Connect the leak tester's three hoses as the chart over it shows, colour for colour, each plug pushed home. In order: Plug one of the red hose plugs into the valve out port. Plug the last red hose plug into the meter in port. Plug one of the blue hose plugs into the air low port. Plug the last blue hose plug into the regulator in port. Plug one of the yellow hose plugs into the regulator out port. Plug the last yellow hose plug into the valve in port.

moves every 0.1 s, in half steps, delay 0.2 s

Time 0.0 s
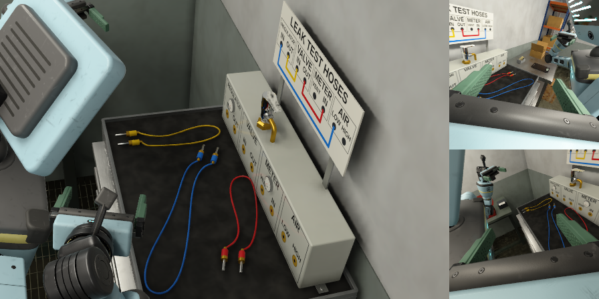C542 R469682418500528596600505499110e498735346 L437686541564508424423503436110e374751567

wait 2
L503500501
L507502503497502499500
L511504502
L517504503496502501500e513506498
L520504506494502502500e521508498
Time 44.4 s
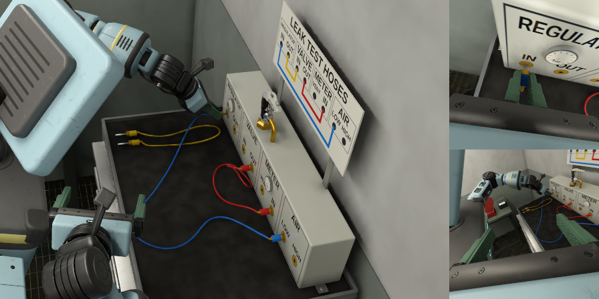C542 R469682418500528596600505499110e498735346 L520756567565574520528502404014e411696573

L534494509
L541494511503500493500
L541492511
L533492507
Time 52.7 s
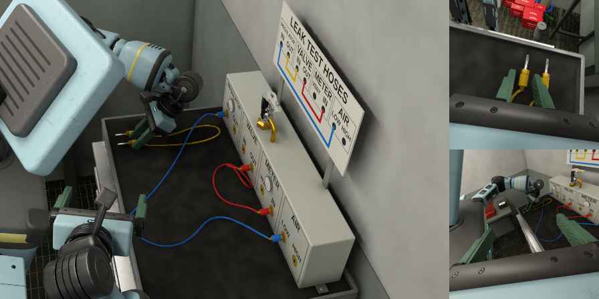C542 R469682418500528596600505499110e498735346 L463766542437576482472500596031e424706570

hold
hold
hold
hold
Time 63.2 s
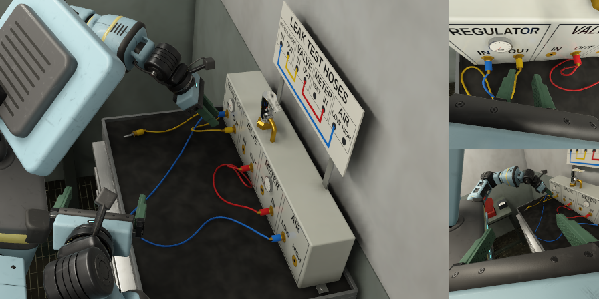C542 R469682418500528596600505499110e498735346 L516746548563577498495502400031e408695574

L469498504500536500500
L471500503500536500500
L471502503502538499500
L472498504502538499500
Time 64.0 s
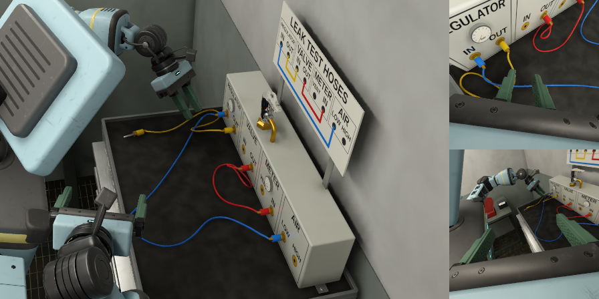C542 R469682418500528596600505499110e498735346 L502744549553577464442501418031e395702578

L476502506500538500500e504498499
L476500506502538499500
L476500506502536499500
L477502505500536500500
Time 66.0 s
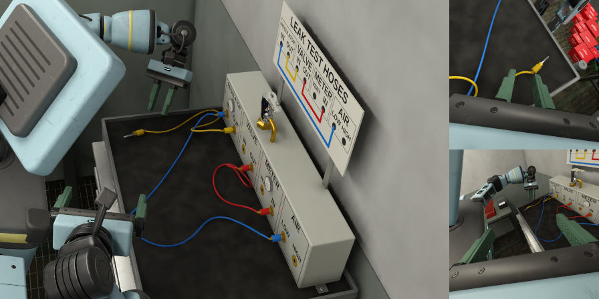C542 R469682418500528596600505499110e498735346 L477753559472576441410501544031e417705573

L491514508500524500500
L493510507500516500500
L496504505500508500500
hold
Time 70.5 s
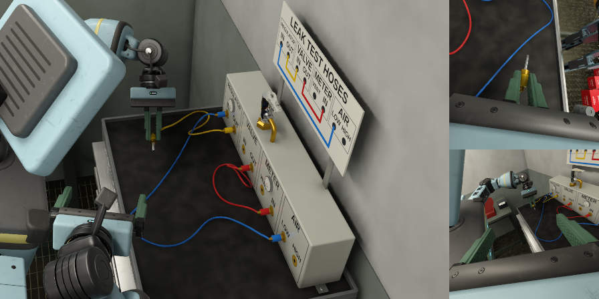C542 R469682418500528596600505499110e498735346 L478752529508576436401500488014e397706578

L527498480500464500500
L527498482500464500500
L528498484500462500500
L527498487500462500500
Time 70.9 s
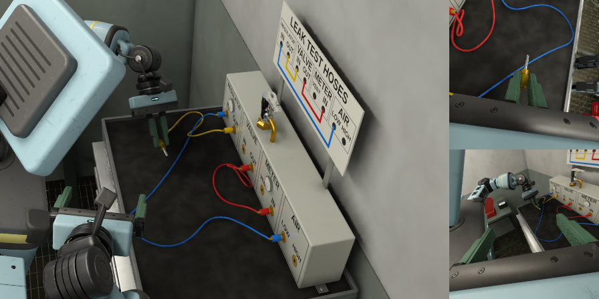C542 R469682418500528596600505499110e498735346 L484751524526576441408501460014e395704578

L527500490500464500500
L531500492500464500500
L533500492500462500500
L534502494500462500500
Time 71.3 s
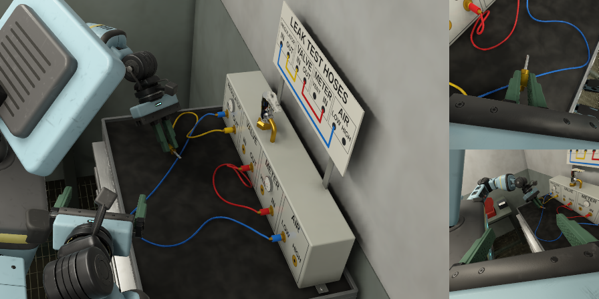C542 R469682418500528596600505499110e498735346 L490751521542576451423501436014e395703578

L536502496500462500500
L537502498498462501500e535480491
L536502500498462501500e532478491
L535502503500462500500
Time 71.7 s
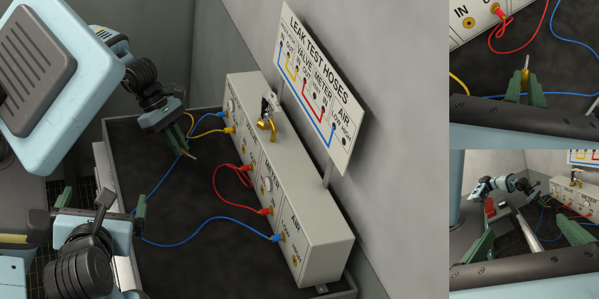C542 R469682418500528596600505499110e498735346 L498751520554576465444502417014e400701577

L537502505500462500500
L533506507501462502500
L531502511500462500500
L528506513500462500500
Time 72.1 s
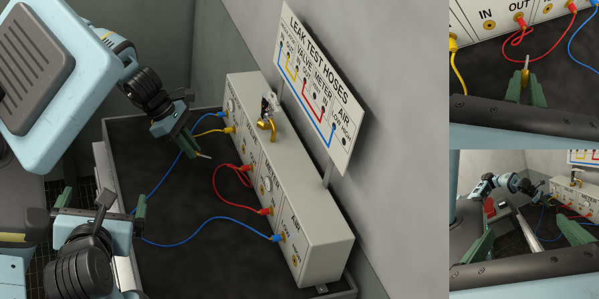C542 R469682418500528596600505499110e498735346 L506752520562576482469502405013e408697575

L524508515500462500500e540490484
L523508516500462500500
L523512516500464500500
L520514516498466501500
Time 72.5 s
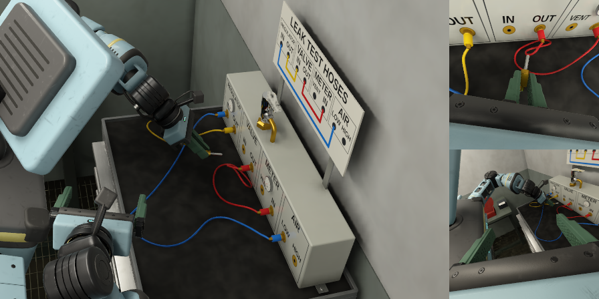C542 R469682418500528596600505499110e498735346 L512753523565576500498502400014e416696572

L517514515499468503500
L513512513501476502500
L508508509500484500500
L503504505500490500500
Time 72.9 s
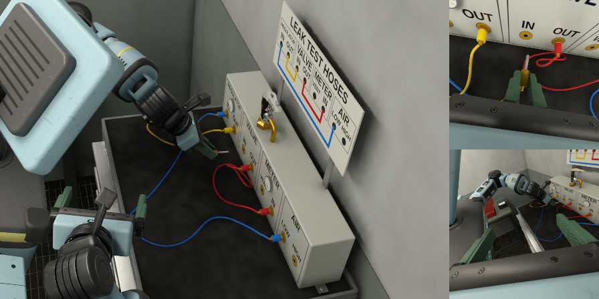C542 R469682418500528596600505499110e498735346 L517756526562577516522502403014e424696568

hold
hold
L512500504
L523500509
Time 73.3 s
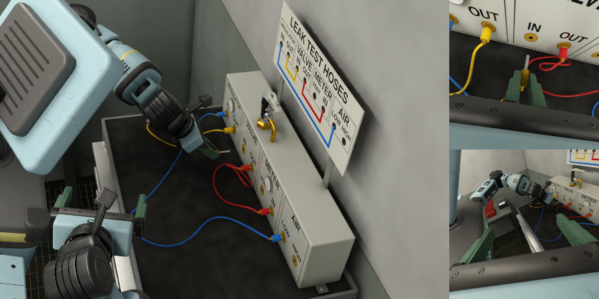C542 R469682418500528596600505499110e498735346 L517757527561577520528502404014e427697567

L528500510
L527498509e515492490
L522498507
L519498507
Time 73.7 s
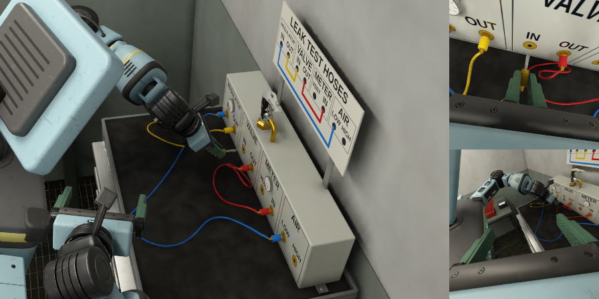C542 R469682418500528596600505499110e498735346 L522757529561577519528502404014e429697566

L518498505
L517502503
L518502505
L519500507
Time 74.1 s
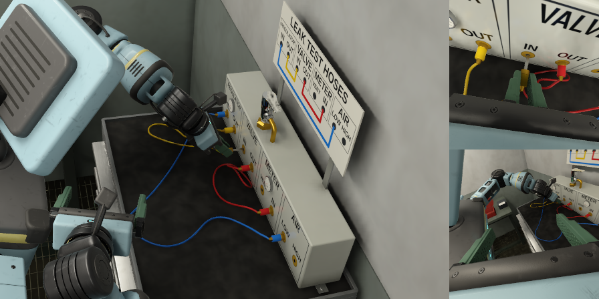C542 R469682418500528596600505499110e498735346 L526756530561577519528502404014e431696564

L520498508
L522496507
L525498510
L525496510
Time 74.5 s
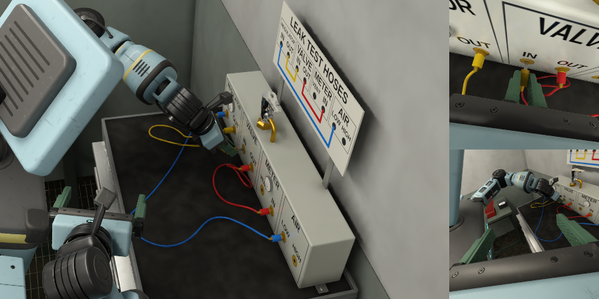C542 R469681418500528596600505499110e498735346 L529757531560577519528502404014e433697563

L529496512501500494500
L536496515
L543494518
L541494516503500493500
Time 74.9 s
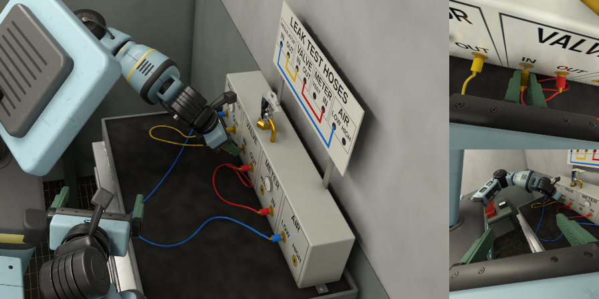C542 R468681418500528596600505499110e498735346 L531757532560578519528502404014e435697562

L533494514
hold
hold
L513496506502500492500
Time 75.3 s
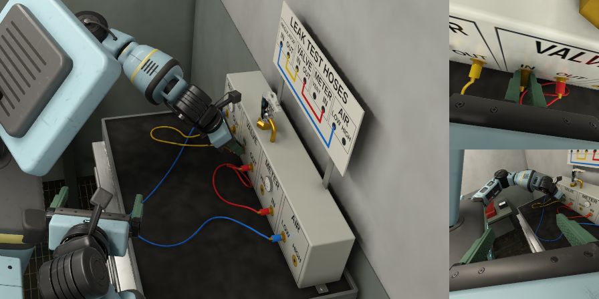C542 R468681418500528596600505499110e498735346 L533757532559579519528502404014e436698561

L500500500e490494507
L496500498501500494500e493496504
Le498500501
hold
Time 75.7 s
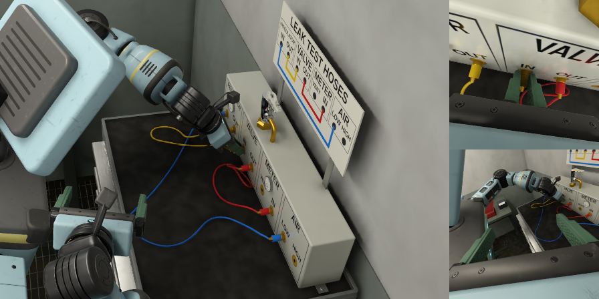C542 R470682418500528596600505499110e498735346 L533757532561577519528502404014e435697561

hold
L496500498498500501518
L496500498
hold
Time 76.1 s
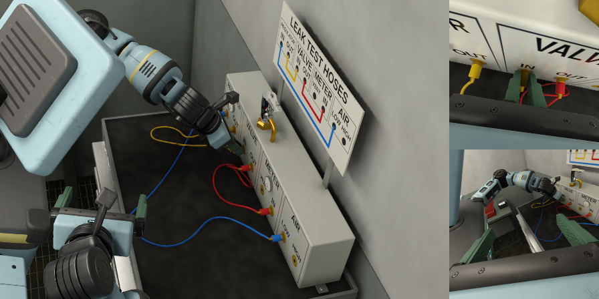C542 R470682418500528596600505499110e498735346 L533757532561577519528502404014e435697562

hold
L498498501
L491488497
L478472493500500500512
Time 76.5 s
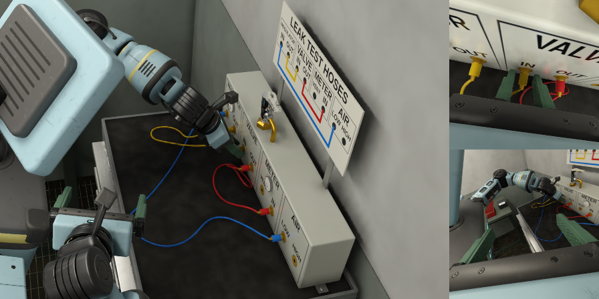C542 R469682418500528596600505499110e498735346 L533757532561577519528502404032e435697562

L465454490
L454442485500500500527
L447434482
L446432483501500502525e464464511
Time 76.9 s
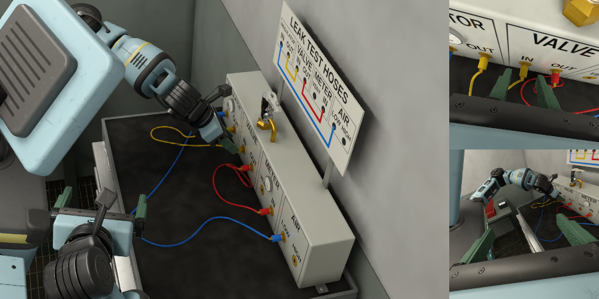C542 R469682418500528596600505499110e498735346 L527749530561577519528502404051e432694563

L450434482e466462506
L454442485500502500512
L463460488
L478464493500500500500
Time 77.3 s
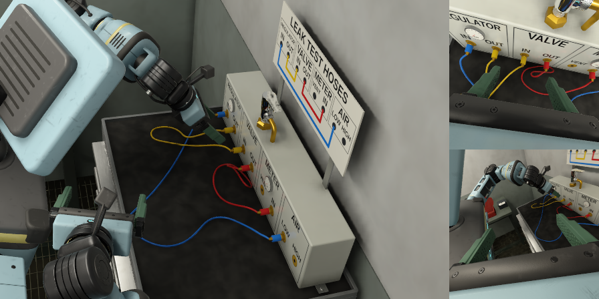C542 R469682418500528596600506499110e498735346 L516735527561577519528502404089e424687566

L491488497
L497496499
hold
hold
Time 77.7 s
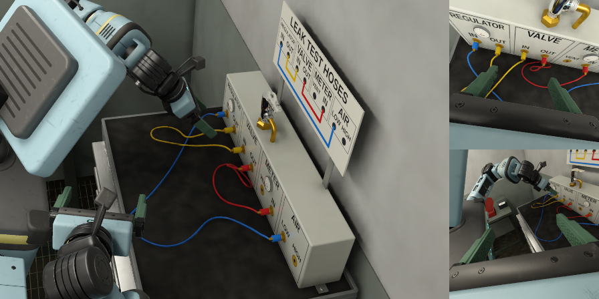C542 R469682418500528596600505499110e499734346 L511729526561577519527502404090e420685567

hold
hold
hold
hold
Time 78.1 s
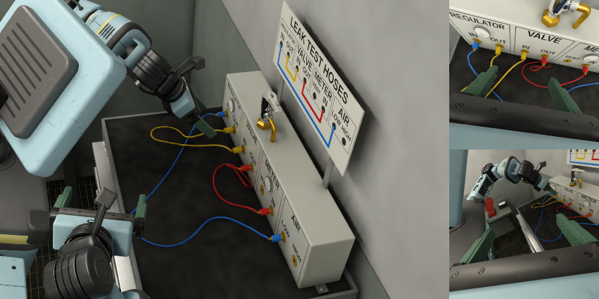C542 R469682418500528596600505499110e499734346 L511729526561577519527502404090e420685567

hold
hold
hold
hold
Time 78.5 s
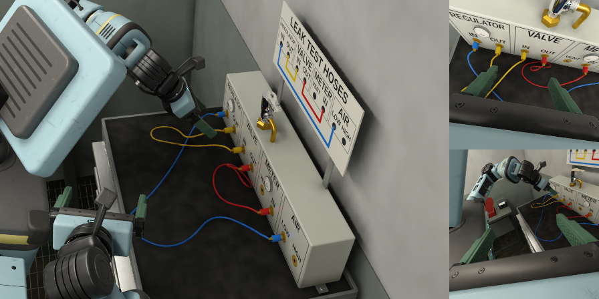C542 R469682418500528596600505499110e499734346 L511729526561577519527502404090e420685567

done
